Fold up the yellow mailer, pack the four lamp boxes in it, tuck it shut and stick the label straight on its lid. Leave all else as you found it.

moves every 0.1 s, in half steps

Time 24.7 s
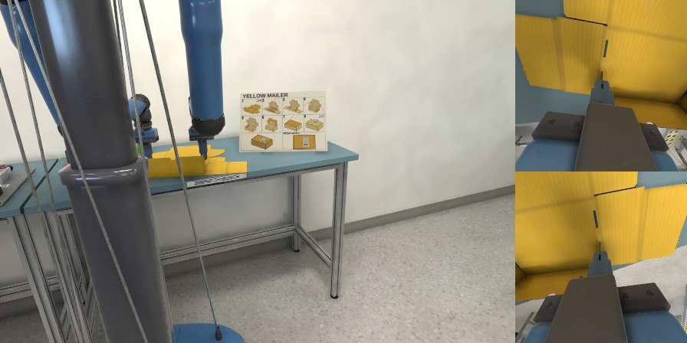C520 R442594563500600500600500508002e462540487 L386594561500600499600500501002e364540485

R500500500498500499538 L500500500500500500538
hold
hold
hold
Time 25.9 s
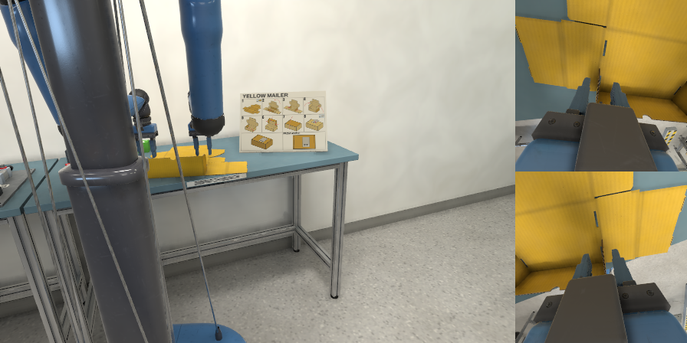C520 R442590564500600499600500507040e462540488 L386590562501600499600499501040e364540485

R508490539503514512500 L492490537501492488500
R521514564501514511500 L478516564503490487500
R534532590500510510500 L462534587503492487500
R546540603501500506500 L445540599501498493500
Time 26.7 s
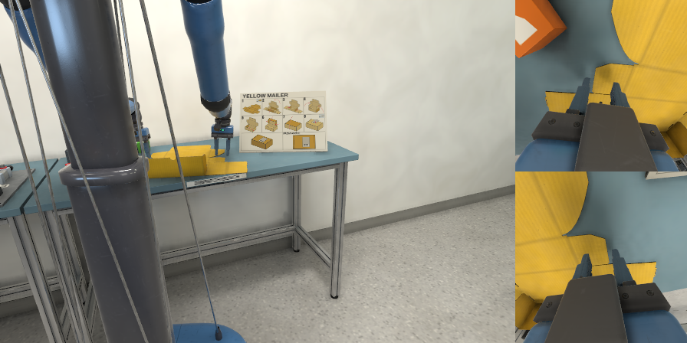C520 R457602598491600499599509504040e465527519 L368602594509600499599491505040e361529514

R507536508 L493536509
R501522498 L498522499
L500506497
hold
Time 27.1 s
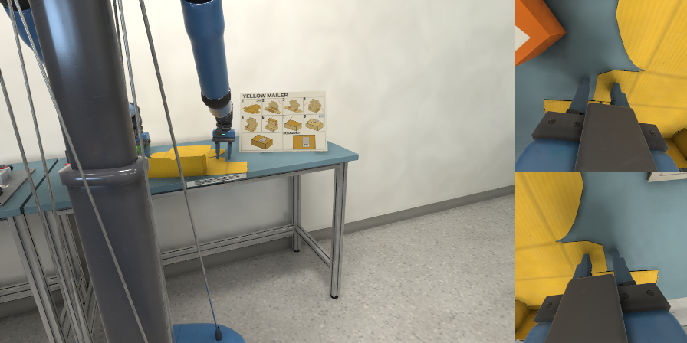C520 R457606598491600500600509504040e465525521 L368606594509600500600491504040e360527517

hold
R493508499 L504508498
R486512499500498500500 L508512496
R483506499 L510508497
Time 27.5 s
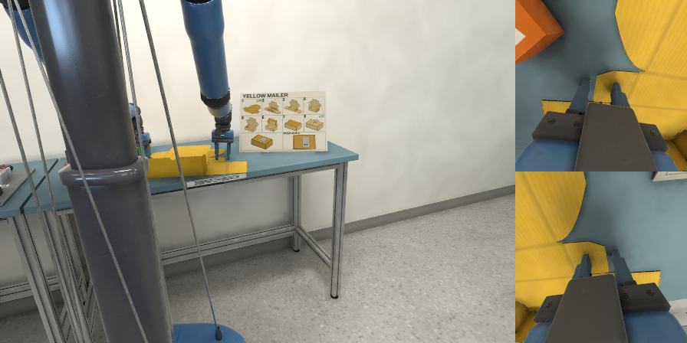C520 R456606598492600500600508505040e465525522 L368606594508600501600492504040e361527517

R480508500 L515508497
R483508499 L517508498
R484506500 L516508500500498497500
R487506500 L513506500
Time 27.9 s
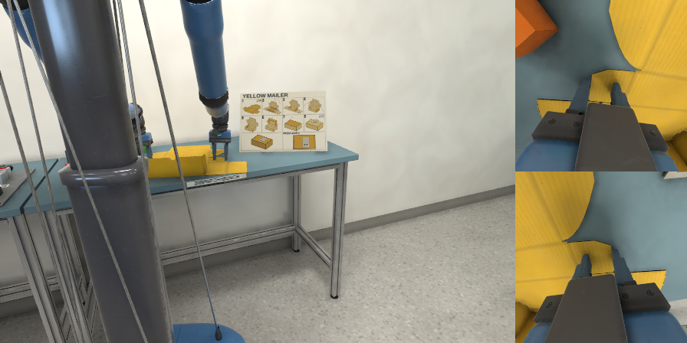C520 R454606598492600500600508505041e463524522 L370606594507600501600493505041e362527517

R490504500 L510504500500500497500
R493496499 L510498500
R491486498 L510488500
R486472499 L513472500
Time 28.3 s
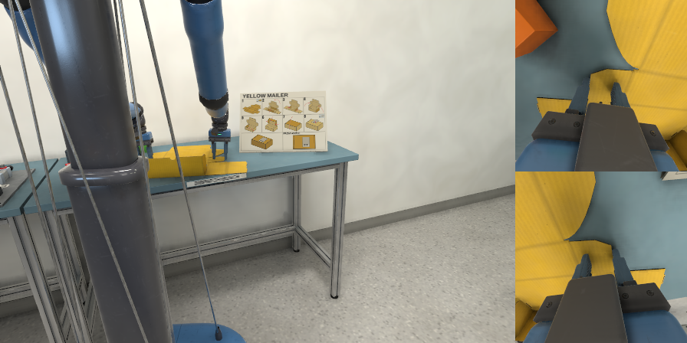C520 R454605598492600500600508505041e463525521 L370605594507600500600493505041e362527516

R481462498 L518460499
R474454495499500507500 L527454498500500490500
R471456495499500514500 L531456499501502483500
R487474497499498524500 L513472500500502477500
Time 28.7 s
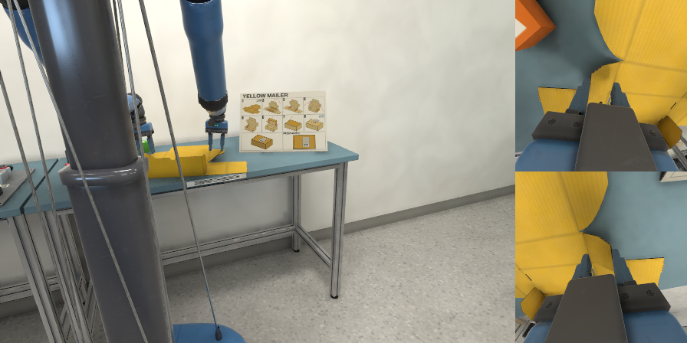C520 R450595597489599500599511504041e463526519 L374595594512599501599488505041e362528514

R510494500498498529500 L491492498501500473500
R526516503498500529500 L474516500501500470500
R532534502499500527500 L470534499501500473500
R520544500499500517500 L480542500501500483500
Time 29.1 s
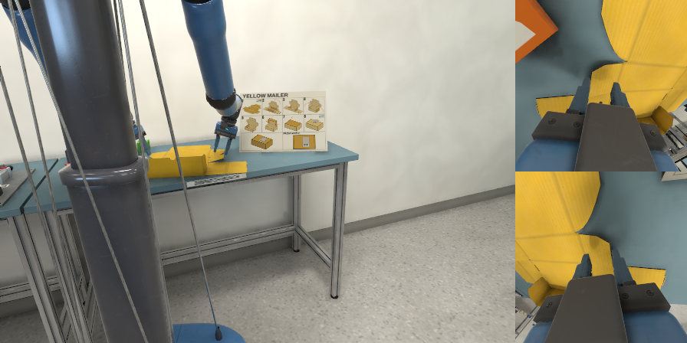C520 R455600598467594498594533505040e469525521 L369600593533594501594467505040e356528514

R506542499 L494544498
R493524499 L506526499
R486506499 L516506500
R483488499 L520490500
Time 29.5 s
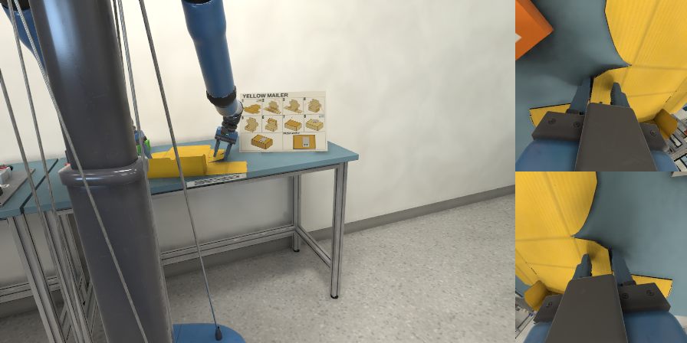C520 R453604598466594498594534505040e470524523 L371604594534594501594466504040e356527516

R481476498 L520476500
R478464498 L523464500
R471458498 L530458501
R467460497 L534460502
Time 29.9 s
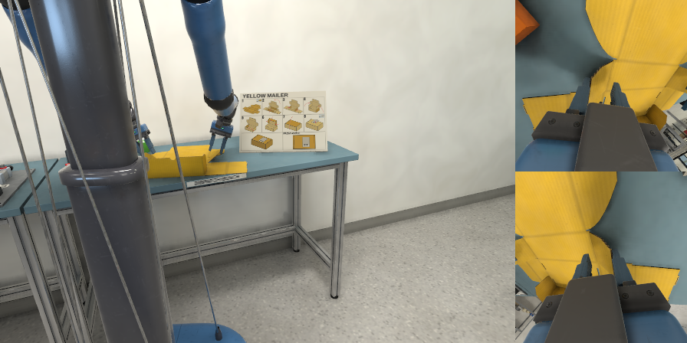C520 R448596597466594499594534505040e468526520 L376596594534594502594466505040e358528514

R460468496 L539466502
R451482497500500503500 L547480501500500497500
R446494498499500504500 L554494502501500496500
R444502497498500506500 L557502502501500496500
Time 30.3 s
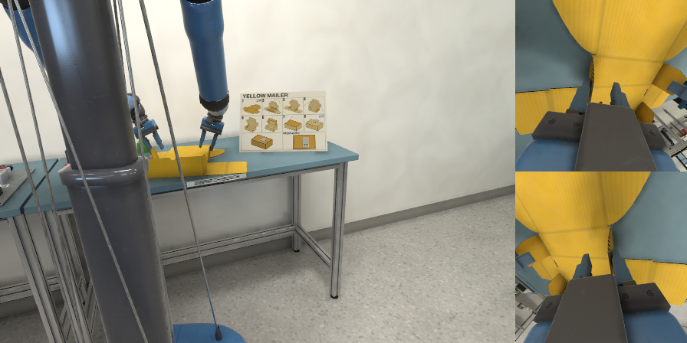C520 R437593597464593498593536505040e464527519 L387593594536593502593464504040e361529514

R444506497 L556506503501500496500
R447518496500500503500 L553518504
R451530497 L549530503
R463538499 L537536501
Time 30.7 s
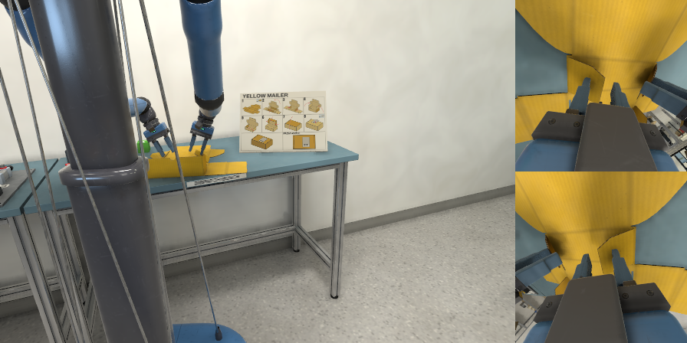C520 R426598596463593498593537505040e460526520 L398598595537593502593463504040e366527516

R474538497 L526538500
R486530499 L514532501
R493522499 L507522501
R497514498 L503514500
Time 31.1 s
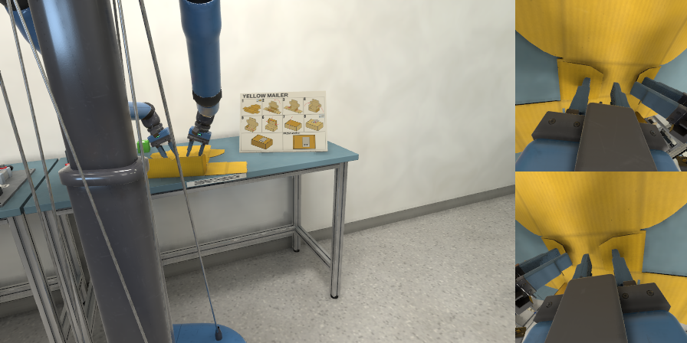C520 R423602596463593499593537505040e458523523 L400602595536593503593464504040e367525518

hold
hold
hold
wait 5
R498510499 L501510498
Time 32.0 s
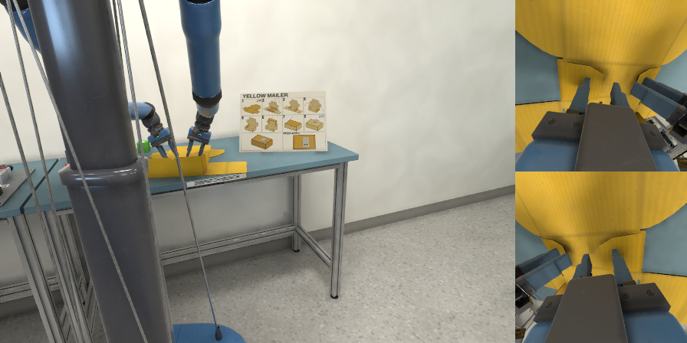C520 R423602596464593499593536505040e458523523 L400602595536593502593464504040e367525519

R504494498 L497494498
R513474500 L487474497
R529458502 L470458499500500497500
R543454501 L458454498
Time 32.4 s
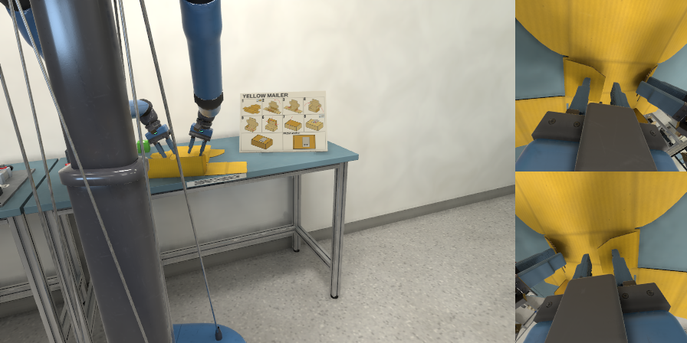C520 R427598597463593498593537505040e460526520 L397597595537593502593463505040e366527516

R554466499 L448466495
R556480500 L442480495499500502500
R546482503501500493500 L454482497499500507500
R532478505500500484500 L470478499499500514500
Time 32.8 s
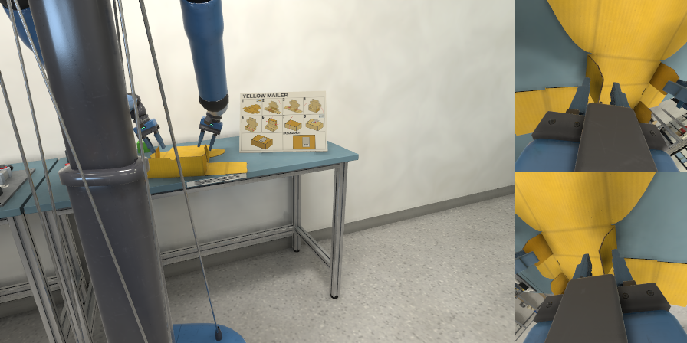C520 R438591597465594499593535505040e464527518 L386591594535594502593465504040e362529514

R520472503500500477500 L477472500498500522500
R513466500501500476500 L486468499499500524500
R507478498502500484500 L494478498499500517500
hold
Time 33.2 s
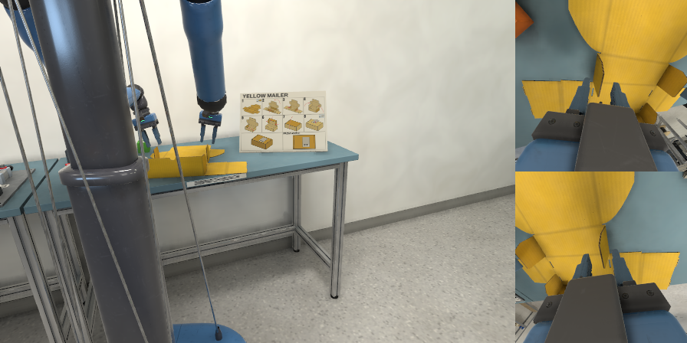C520 R441586597479598500598521505040e462527518 L383586594521598501598479505040e363529514

R498500499498500499500
hold
hold
hold
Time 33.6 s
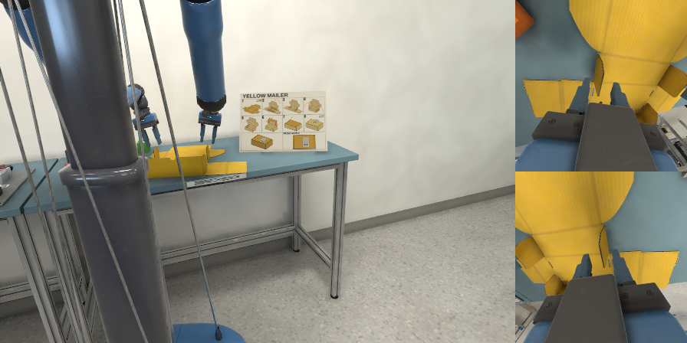C520 R441586597480598499598520505040e462527518 L383586594520598501598479505040e364529514

R518502486500500503500 L484500485500500497500
R539506472499500507500 L464504469500502497500
R562512457500498510500 L440512450
R580516443500498510500 L424520435500502503500
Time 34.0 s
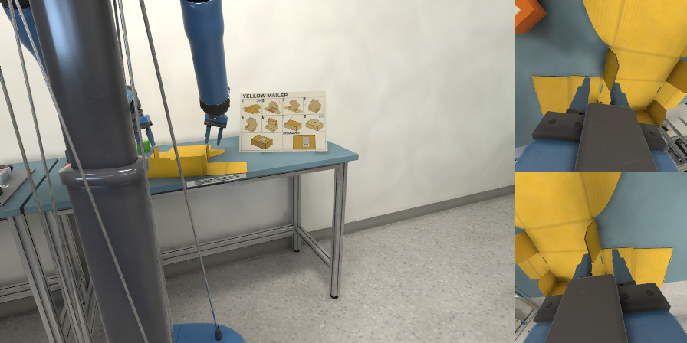C520 R447587593476597499597524505040e466530513 L377587590522598501598478504040e360532507

R591526436500500500500 L416528429499502507500
R596534436500500490500 L412536428499500512500
R595538437501500483500 L410540430500498513500
R591540442500502477500 L412538434500498513500
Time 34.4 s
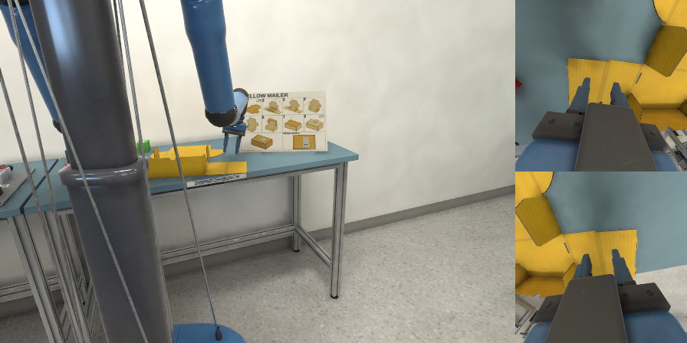C520 R470594577480598499598520505040e471537499 L355595572515599501599485504040e356538492

R574540454500502480500 L430536447499498512500
R554540466500500484500 L451538462498500509500
R529540482 L473538479499500504500
R511536496 L492536494
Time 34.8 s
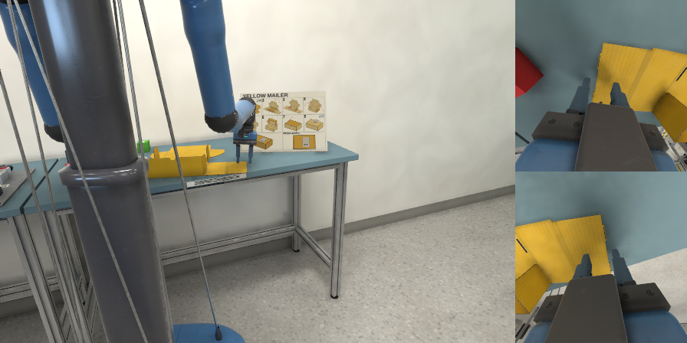C520 R482603570491600499599509505040e472539492 L344603563509600501599491504040e355540485

R503522500 L500524500
R500506500501500498500
hold
hold
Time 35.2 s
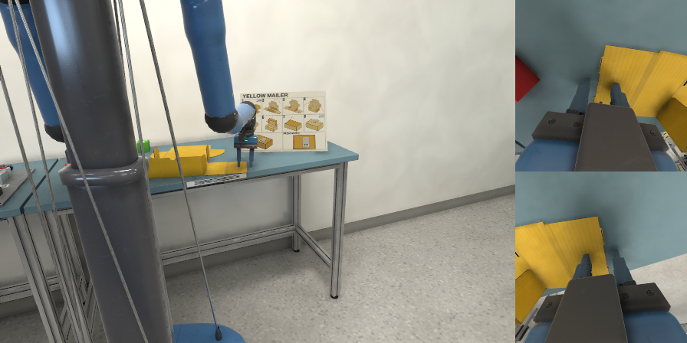C520 R483606570491600500600509505040e472539492 L344606563509600500599491505040e355540485

hold
hold
R493506499 L504504501
R487512500 L512510501
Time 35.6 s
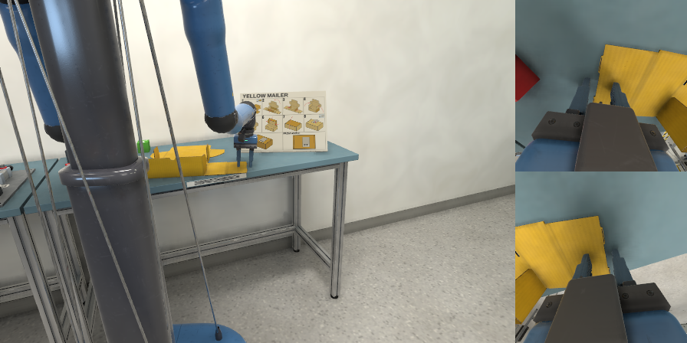C520 R483606570491600500600509505040e472539492 L344606563509600500599491505040e355540485

R486508499 L514508501
R483506499 L516506500
R486506499 L516506500
R486506499 L514506501
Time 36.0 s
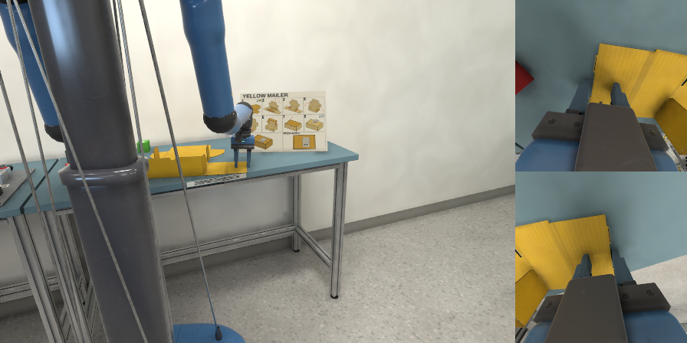C520 R480606569493600500600507505040e471539492 L346606563508600501600492505041e356540485

L513504500
R491502498 L510502500
R493494499 L507494501
R491484498 L507484501
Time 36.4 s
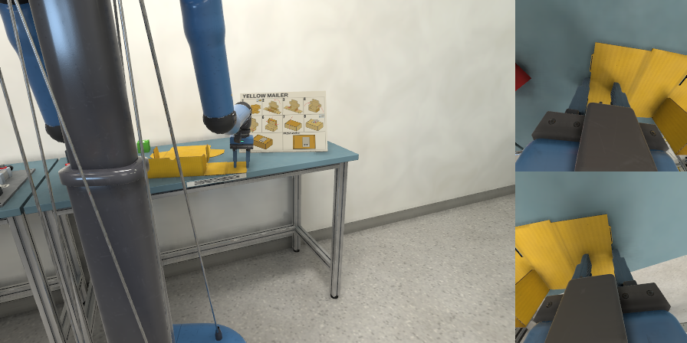C520 R479606569493600500600507505041e471539491 L347606563508600500600492505041e356540485

R488470499 L511470499
R484460498 L517460498
R477456497498500506500 L524458499
R470458497498500509500 L528458499501500493500
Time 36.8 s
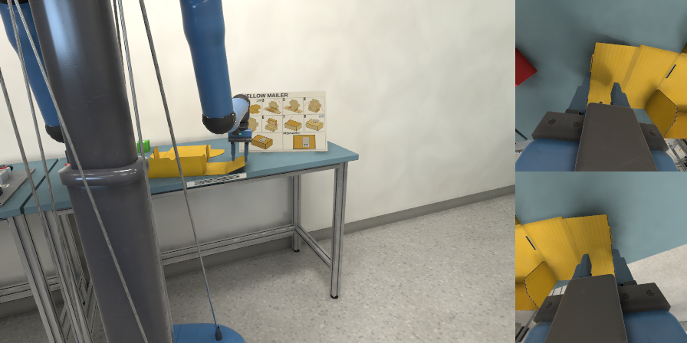C520 R478599569493600500600507504041e470539491 L348599563507600501600493505041e357540484

R463460499499500512500 L536460500500500487500
R463464499498498516500 L537464501501502483500
R483476499498498522500 L516476500502502478500
R512492501499500524500 L488492499501500476500
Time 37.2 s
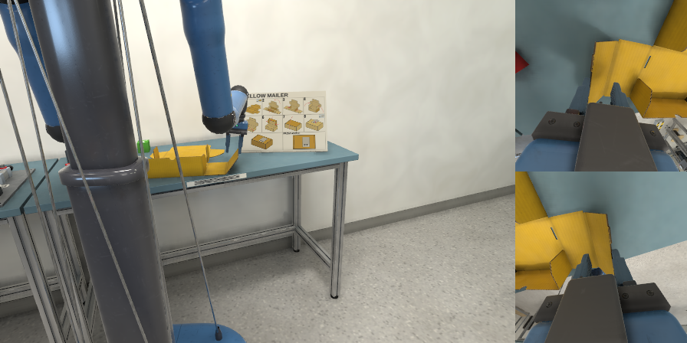C520 R472590569483599499598517505040e470539491 L354590563517598501598482504040e357540484

R534518502500500526500 L466518498500500474500
R546544500500500523500 L456544498500500477500
R537564501498500516500 L463564499501500486500
R519568502499500507500 L481570498501500493500
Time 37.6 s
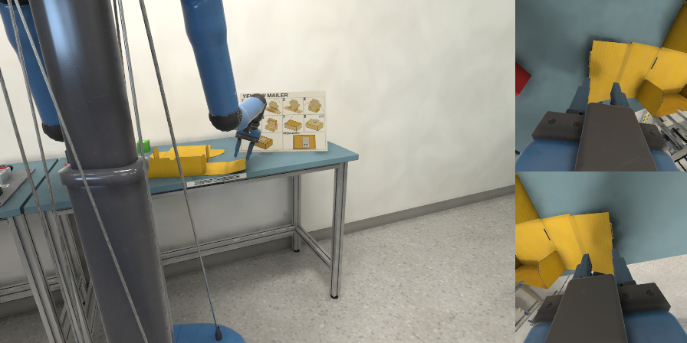C520 R480598569467594498594533504040e475538495 L346598563533594502594467504040e352539487

R498544499 L501546498
R486510499 L513510500
R481486498 L517486501
R481470498503500500500 L518470499502498501500
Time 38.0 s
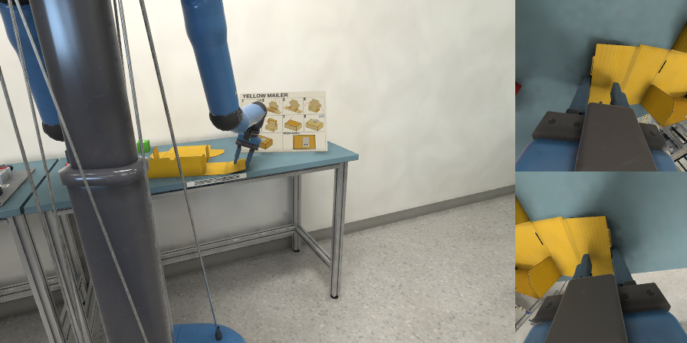C520 R478603569467594498594534504040e475538494 L348603563534594502594466504040e353539487

R476460499512504501500 L526458500510496500500
R467456497520508503500 L534454499521494499500
R460458496523508503500 L541458499526490500500
R452464496523508500500 L547466501523490503500
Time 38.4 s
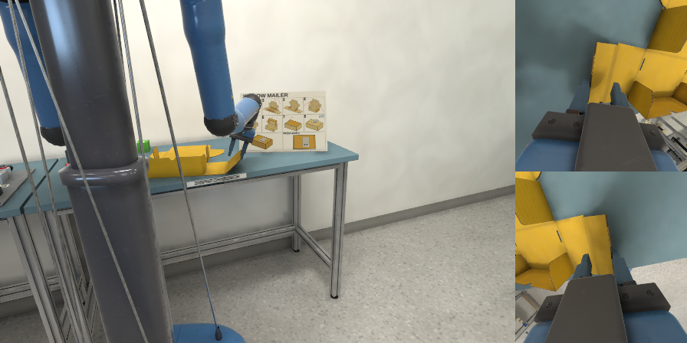C520 R472594569466593512594533504040e471540485 L354593564533593516594466504040e356541477

R452482496516506490500 L547482501514496511500
R457498497507502478500 L543498501503500522500
R460510499502500471500 L539510502498500529500
R466512501501500470500 L533512503499500530500
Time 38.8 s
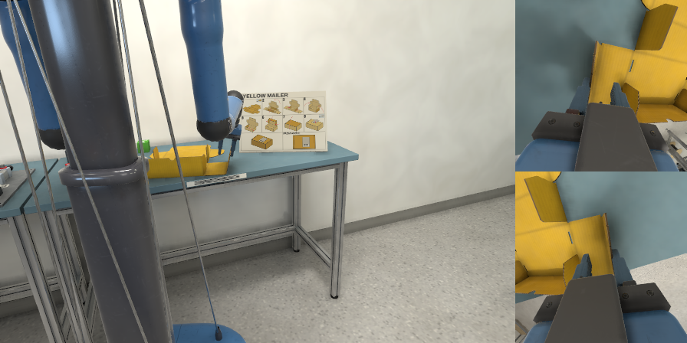C520 R463591568481596520598518504040e468541478 L363591564517596521598482505040e359542472

R482508501501500483500 L520510503501500518500
R492508501501500496500
hold
hold
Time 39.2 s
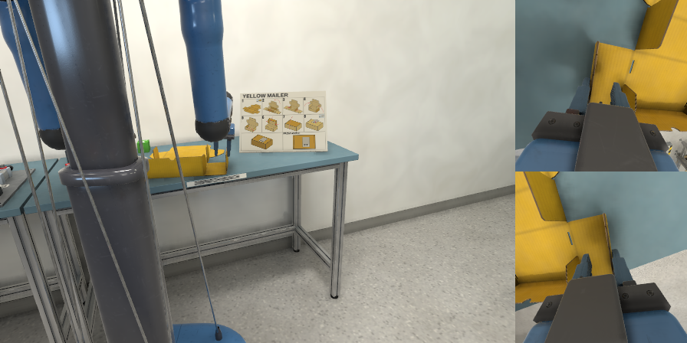C520 R460592568490597521599510504040e467541477 L366593564509597521599490505040e359542472

hold
hold
hold
R500500500500500500460 L500500500500500500460
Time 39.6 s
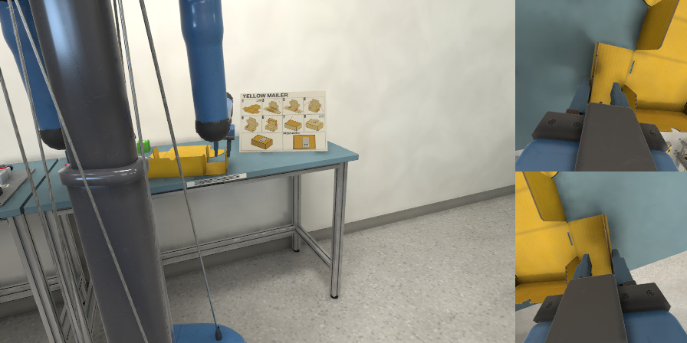C520 R460593568489597521599510504040e467541477 L366593564509597521599490505040e359542472

L500500500
hold
hold
hold
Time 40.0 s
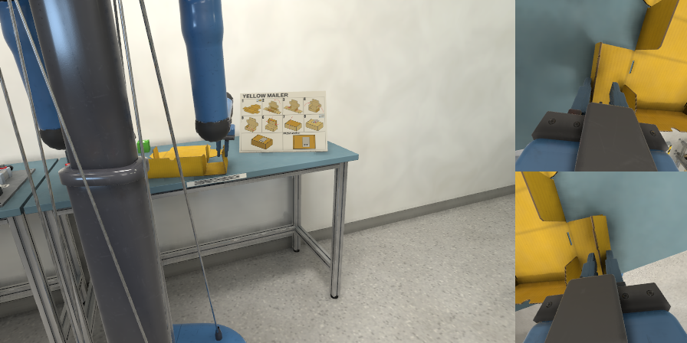C520 R460593568489597520599510504014e467541477 L366593564509597521599490505029e359542472

hold
hold
hold
R493500499 L510500500
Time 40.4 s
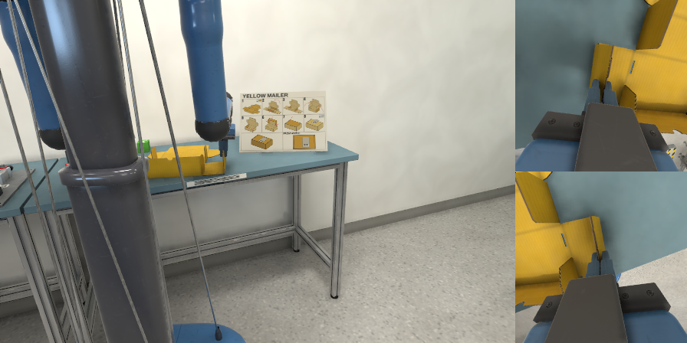C520 R462592569492598521600507504006e467541477 L364593564506598521600493504010e359542472

R504498498499498504500 L496498499499500494500
R515494497499496502500 L481492498500502497500
R510476497 L488476499500502497500
R497456498500498503500 L504456501
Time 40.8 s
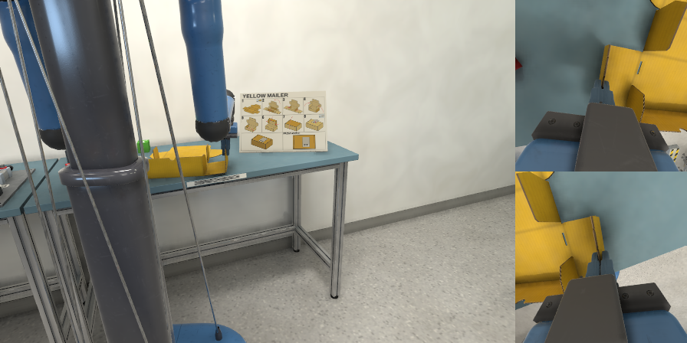C520 R464590568492598520600507505006e467541477 L361590564505598521600495503002e359542472

R483444499 L516444502
R470442499 L527444501
R458448498 L540448501
R451456497 L550454501
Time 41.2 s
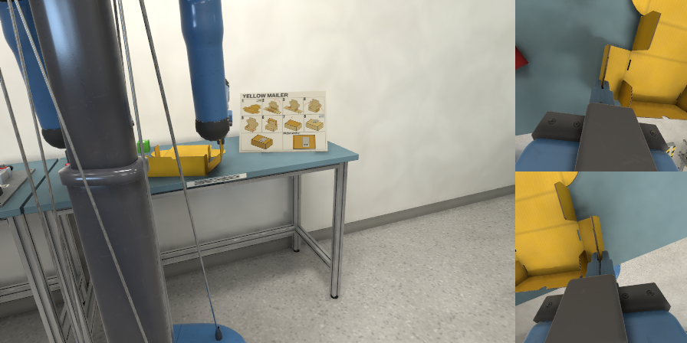C520 R459578568493598521600506505006e467541479 L366578564505598521600494504002e360541475

R444464497 L558464505
R440472499 L560472504
R446484498 L554482502
R456492498 L544490502
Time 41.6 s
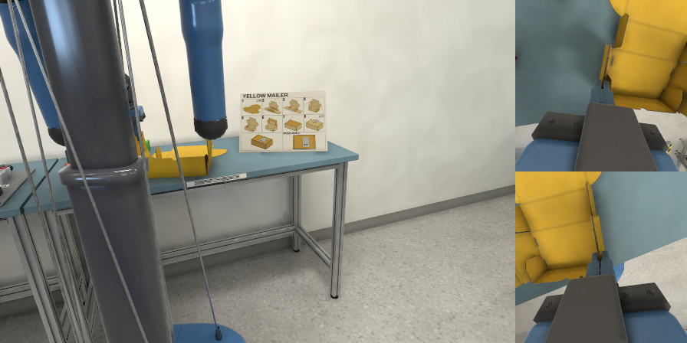C520 R447572568493598521600506505006e465541482 L379571565505598521600494504002e362541478

R473494499 L527496501
R490498500 L508502499
R512502501500498510500 L486506499502504491500
R532506502499496517500 L466510498501506483500
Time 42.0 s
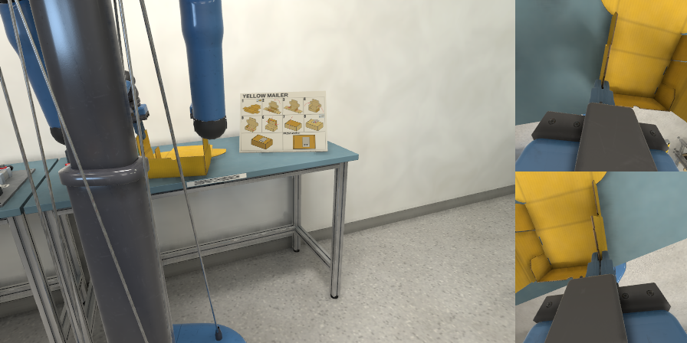C520 R444571567492598520600507505006e465541482 L382570565506598521600493504002e362541479

R544508502498494522500 L454514497502506478500
R549512503500494523500 L450516496503508477500
R550518504500494523500 L451520497501510476500
R546522503500492523500 L454522497503510477500
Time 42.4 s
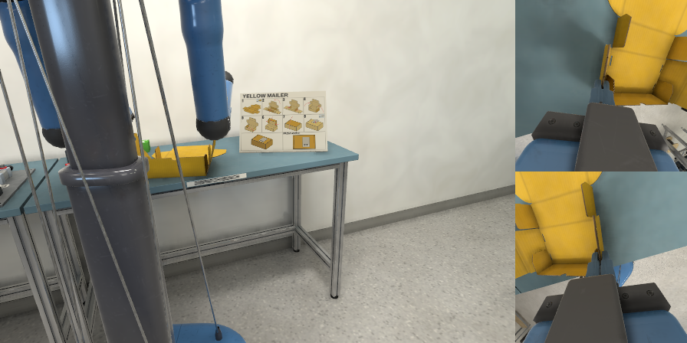C520 R455574568473594519596525508006e468541480 L370574564525594521597474502002e359541475

R539524502500492520500 L460520496502510481500
R529522502499494514500 L468518498501512486500
R514512501499496507500 L481510498502510491500
hold
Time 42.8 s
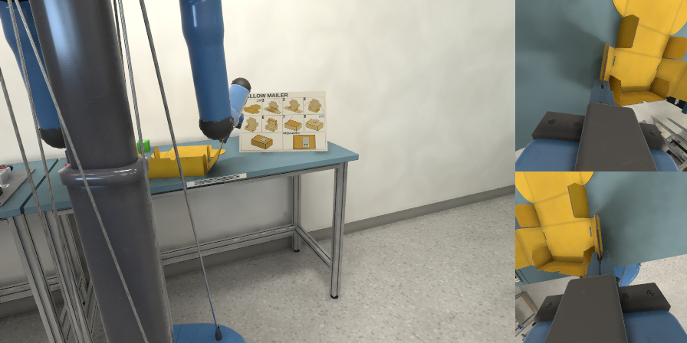C520 R462577568462591519593536511006e469541481 L364577564536591522593463500002e358541475

hold
L502500497502510501500
hold
hold
